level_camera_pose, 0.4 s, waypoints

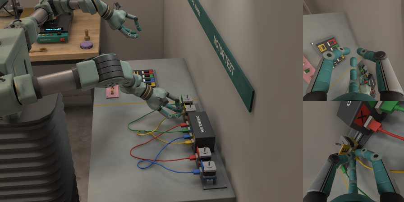R 100 863 1241, 79 61 8, -60 79 -6, 4, tips 0 -3 144, 13 5 145, -13 5 145. L -78 665 1589, 73 64 23, 61 -77 19, 21, tips 0 18 147, 16 -9 147, -16 -9 146. Base. Camera 914, -1 55 84, 100 1 0
R525716560579561508440579494004t500500500i500500500m500500500 L481666647573564523561423519021t500500500i500500500m500500500 B500500500

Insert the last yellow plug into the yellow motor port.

R527716560579560507440580494002t500502499i474493484m526493484 Lt500501500m500500501
